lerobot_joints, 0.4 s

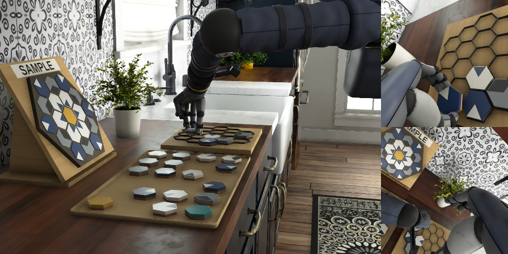R joints 127 14 -84 102 91 -96 87, 440 35 1329, 0 0 -100, 100 0 0, 96, tips 15 -12 123, 21 106 124, 4 106 125, -13 107 122, -28 104 102. L joints 87 27 -105 98 66 -41 31, 538 -9 976, 0 0 -100, -63 78 0, 41, tips 15 -18 124, 24 -74 125, 6 -75 125, -10 -42 56, -22 -41 51. Torso joints 778. Camera 149 1341 1283, 28 -94 -21, -96 -28 0
{"right_j1.pos": 127.0, "right_j2.pos": 14.3, "right_j3.pos": -83.6, "right_j4.pos": 101.5, "right_j5.pos": 91.3, "right_j6.pos": -96.3, "right_j7.pos": 87.3, "right_grip.pos": 100, "right_thumb_x.pos": 14.9, "right_thumb_y.pos": -12.0, "right_thumb_z.pos": 123.1, "right_index_x.pos": 21.1, "right_index_y.pos": 105.6, "right_index_z.pos": 124.2, "right_middle_x.pos": 3.9, "right_middle_y.pos": 106.3, "right_middle_z.pos": 125.3, "right_ring_x.pos": -12.5, "right_ring_y.pos": 106.7, "right_ring_z.pos": 121.6, "right_little_x.pos": -28.1, "right_little_y.pos": 104.4, "right_little_z.pos": 102.2, "left_j1.pos": 86.8, "left_j2.pos": 27.2, "left_j3.pos": -104.7, "left_j4.pos": 97.9, "left_j5.pos": 66.0, "left_j6.pos": -40.7, "left_j7.pos": 31.1, "left_grip.pos": 43, "left_thumb_x.pos": 14.6, "left_thumb_y.pos": -18.1, "left_thumb_z.pos": 124.0, "left_index_x.pos": 24.0, "left_index_y.pos": -74.4, "left_index_z.pos": 125.3, "left_middle_x.pos": 6.3, "left_middle_y.pos": -74.6, "left_middle_z.pos": 125.2, "left_ring_x.pos": -10.2, "left_ring_y.pos": -41.8, "left_ring_z.pos": 56.3, "left_little_x.pos": -21.8, "left_little_y.pos": -41.4, "left_little_z.pos": 50.8, "t1.pos": 778.3}

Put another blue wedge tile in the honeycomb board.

{"right_j1.pos": 127.2, "right_j2.pos": 14.3, "right_j3.pos": -83.4, "right_j4.pos": 101.2, "right_j5.pos": 91.5, "right_j6.pos": -96.4, "right_j7.pos": 87.0, "right_grip.pos": 100, "right_thumb_x.pos": 14.9, "right_thumb_y.pos": -12.0, "right_thumb_z.pos": 123.1, "right_index_x.pos": 21.1, "right_index_y.pos": 105.6, "right_index_z.pos": 124.2, "right_middle_x.pos": 3.9, "right_middle_y.pos": 106.3, "right_middle_z.pos": 125.3, "right_ring_x.pos": -12.6, "right_ring_y.pos": 106.7, "right_ring_z.pos": 121.6, "right_little_x.pos": -28.2, "right_little_y.pos": 104.3, "right_little_z.pos": 102.2, "left_j1.pos": 84.9, "left_j2.pos": 9.6, "left_j3.pos": -102.2, "left_j4.pos": 83.5, "left_j5.pos": 57.1, "left_j6.pos": -49.9, "left_j7.pos": 51.9, "left_grip.pos": 28, "left_thumb_x.pos": 16.0, "left_thumb_y.pos": -28.8, "left_thumb_z.pos": 122.5, "left_index_x.pos": 23.5, "left_index_y.pos": -68.4, "left_index_z.pos": 124.4, "left_middle_x.pos": 5.6, "left_middle_y.pos": -68.3, "left_middle_z.pos": 123.3, "left_ring_x.pos": -10.7, "left_ring_y.pos": -42.3, "left_ring_z.pos": 56.0, "left_little_x.pos": -21.4, "left_little_y.pos": -41.3, "left_little_z.pos": 50.7, "t1.pos": 775.4}
